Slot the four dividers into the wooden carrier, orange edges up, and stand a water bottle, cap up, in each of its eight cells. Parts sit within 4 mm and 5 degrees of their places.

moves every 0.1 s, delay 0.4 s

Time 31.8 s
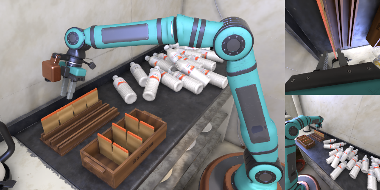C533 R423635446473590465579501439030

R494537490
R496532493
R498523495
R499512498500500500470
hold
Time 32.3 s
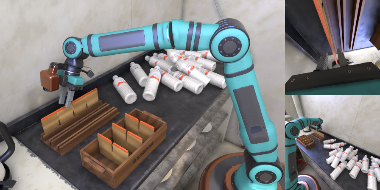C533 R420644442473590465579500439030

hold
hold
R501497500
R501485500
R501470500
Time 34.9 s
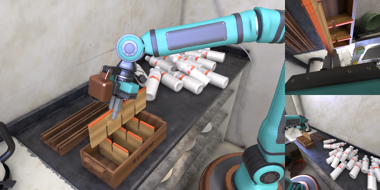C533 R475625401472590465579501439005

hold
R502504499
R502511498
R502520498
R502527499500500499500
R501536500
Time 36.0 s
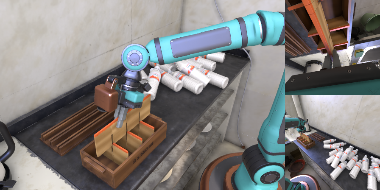C533 R478633398473590465579500439005

R501519500
hold
hold
hold
hold
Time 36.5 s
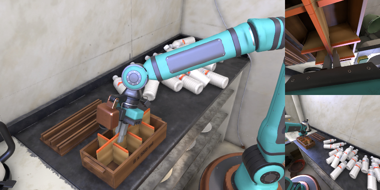C533 R478650398473590465579500439005

R501499501500500500517
hold
hold
hold
R501491500500500500508
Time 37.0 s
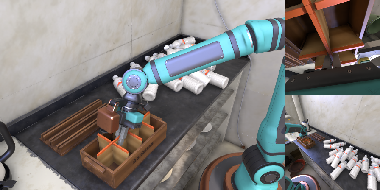C533 R478652398473590465579500439005

R502475500
R507459506500503500517
R516446518500508500500
R528446533500515500500
R539453547500521500500
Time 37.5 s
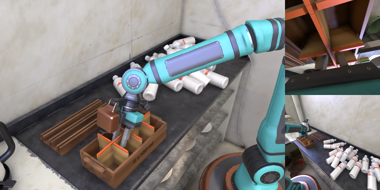C533 R478652398473590465579500439030

R548463557500526500500
R552471563501528500500
R554474566501530500500
R555476567501530500500
R556476567501530500500
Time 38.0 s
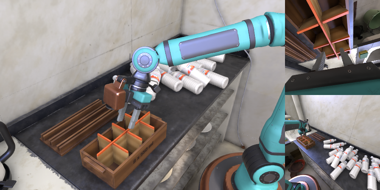C533 R486634407469590469569499428047

R557477567501530499500
R557476566501531499500
R557477567501531499500
R557476567501531499500
R557476567501531499500
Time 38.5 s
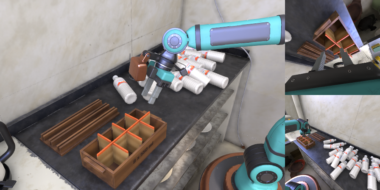C533 R506625432459590482538499408047

R557476567501531499500
R558476567501531499500
R558476567501530499500
R559476567501530499500
R559476567501530499500
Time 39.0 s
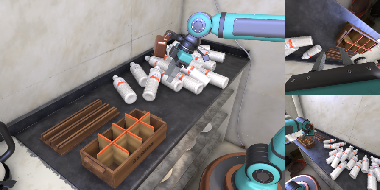C533 R527616456456590499500499400047

R559476567501531499500
R559476567501531498500
R559476567501531498500
R559477567501531498500
R559476566501530499500
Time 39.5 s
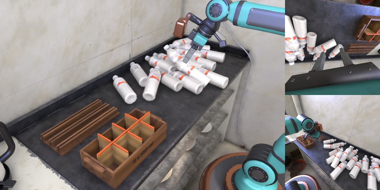C533 R548607481459590515462498407047

R554478560501528499500
R547481551501524499500
R535487537501517499500
R521492523501511499500
hold
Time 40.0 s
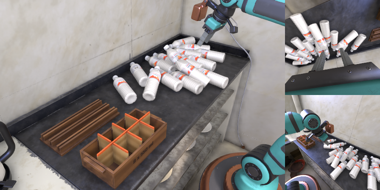C533 R569599505469590529430499429047

hold
hold
hold
hold
R492509509500495500500
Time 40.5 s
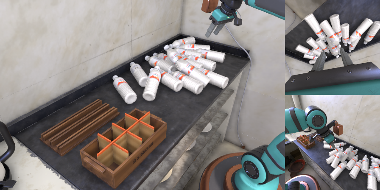C533 R580594516475590535418499443047

R481520518500489500500
R468534530500482500500
R458544538500478500500
R452550543500475501500
R449552546500475501500
R449551547501479501500
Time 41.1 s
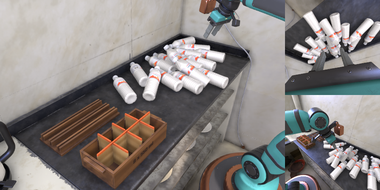C533 R577597519474591534421500439047

R450548546501483501500
R457541541
R465532533500494501500
R477520521
R488510511
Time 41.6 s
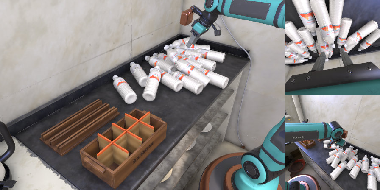C533 R559616536465591525442500418047

hold
hold
hold
hold
hold
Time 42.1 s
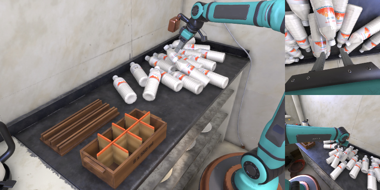C533 R548626546463590522448500414047

R500498499
R500498498
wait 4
R498512500
R496525501
R494537502
R493542503
R494538502
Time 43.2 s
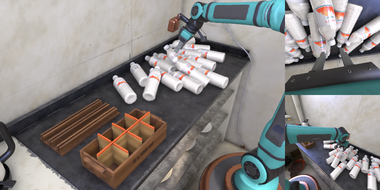C533 R548626546463590522448500414047

R495533502
R497522501
R498512500
hold
hold
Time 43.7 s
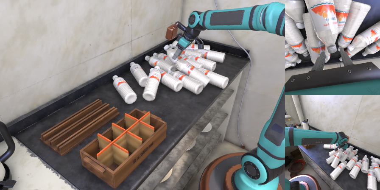C533 R546638548463590522448500414047

hold
R500499499500500500481
hold
hold
hold
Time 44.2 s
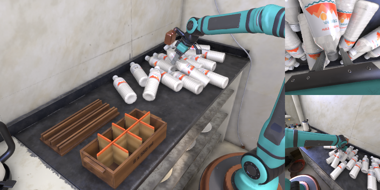C533 R545644548463590522448500414047

R502496498
R509484494501500500497
R518470489
R530455481
R540448475500499500497
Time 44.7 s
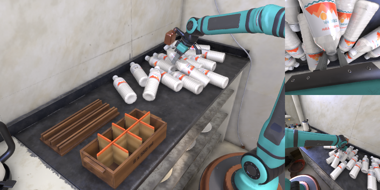C533 R545644548463590522448500415031

R548448471
R554452467
R559459464
R563467462500500500506
R566476460
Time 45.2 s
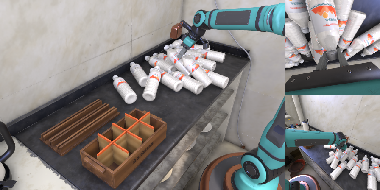C533 R553632543463590523448500414031

R565480460500500499490
R549470464
R528453467
R504441466
R487437461500499499500
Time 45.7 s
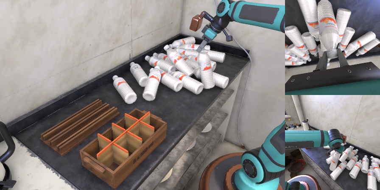C533 R575619530462590522448499414031

R477440454
R471444449
R467452444501498500500
R463461440
R462473437500498500500
